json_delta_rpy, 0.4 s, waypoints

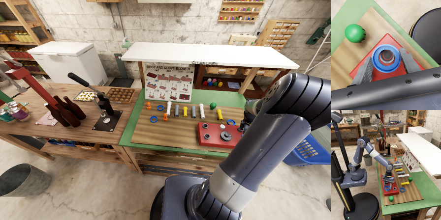R 404 -288 111, -16 -29 -94, -87 50 0, 57. Base. Camera 20 162 703, 68 8 -73, 11 -99 0

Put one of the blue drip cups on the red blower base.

{"arm": {"position": {"x": 0.0, "y": -1.3, "z": -3.2}, "grip": 0.43}, "base": {"forward": 0.1, "left": 0.0, "turn_left": 0.0}}
